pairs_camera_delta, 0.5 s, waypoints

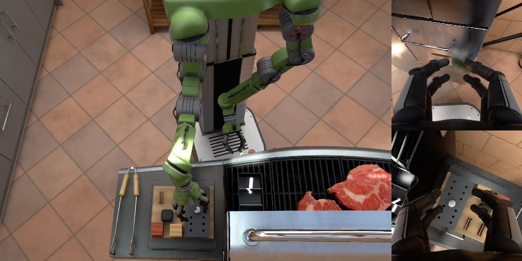R -8 294 1260, 20 72 67, -91 39 -14, 58, tips 19 -37 147, 18 37 147, -18 37 147, -18 -37 146. L 204 101 1770, 19 98 8, -98 19 -5, 28, tips 18 22 147, 18 -22 147, -18 -22 147, -18 22 147. Base. Camera 2318, -4 -43 -90

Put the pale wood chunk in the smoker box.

R: position x=-71 y=+75 z=+32 rotation rx=-1.5 ry=+11.1 rz=+21.9 grip=+1 thumb thumb_x=+0 thumb_y=+0 thumb_z=+0 index index_x=+0 index_y=+1 index_z=+0 middle middle_x=+0 middle_y=+1 middle_z=+0 ring ring_x=+0 ring_y=+0 ring_z=+0 | L: position x=+0 y=+0 z=+0 rotation rx=+0.0 ry=+0.0 rz=+0.0 grip=+1 thumb thumb_x=+0 thumb_y=+0 thumb_z=+0 index index_x=+0 index_y=+0 index_z=+0 middle middle_x=+0 middle_y=+0 middle_z=+0 ring ring_x=+0 ring_y=+0 ring_z=+0 | base forward=+0 left=+0 turn_left=+0.0
